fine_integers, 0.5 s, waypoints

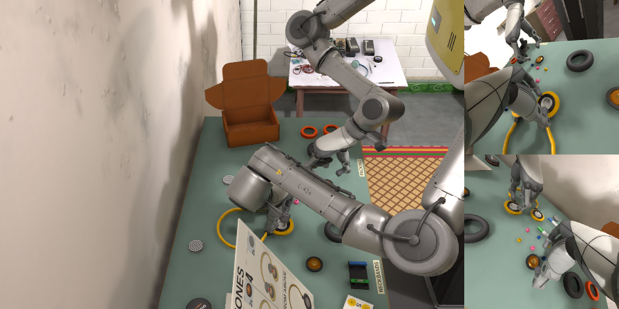R 353 50 45, 0 0 -100, 100 0 0, 30, tips 14 19 122, 16 82 124, 7 47 80, -11 43 71. L 486 191 28, 0 0 -100, 52 85 -1, 15, tips 16 -29 122, 18 -73 124, 7 -47 77, -11 -44 69. Camera 528 898 887, 7 -74 -67, -100 -3 -6
35323,5022,4520,-22203,-22209,-87,2951,1448,1889,12225,1641,8227,12372,685,4694,8018,-1098,4346,7127,48610,19077,2755,-8525,-30213,73,1504,1607,-2881,12249,1768,-7310,12383,671,-4698,7697,-1089,-4410,6874

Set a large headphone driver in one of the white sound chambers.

35351,5034,4525,-22190,-22201,-69,2941,1499,1915,12227,1644,8233,12369,684,4698,7958,-1097,4345,7136,42072,22072,5813,-3946,-31159,14,2908,1471,-1862,12252,1668,-8210,12383,671,-4677,7970,-1086,-4338,7151
